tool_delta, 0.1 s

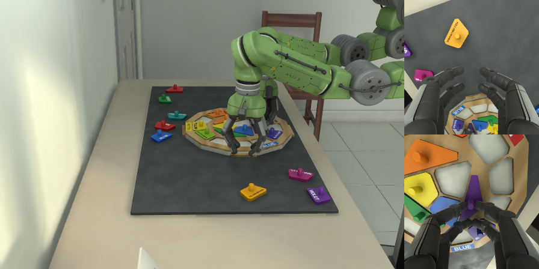R 190 586 1372, 0 100 1, 94 -1 34, 11, tips 18 -15 146, 18 13 146, -18 7 144, -18 -7 144. L 116 538 1103, 0 100 0, -97 0 25, 28, tips 18 22 147, 18 -22 147, -18 -21 147, -18 21 146. Base. Camera 632, 1 42 91, 100 -2 0

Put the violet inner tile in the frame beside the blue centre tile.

R501500495500500500510t500494500i500507500m500507501r500492501 L500500500500500500501t500500500i500500500m500500500r500500500 B500500500
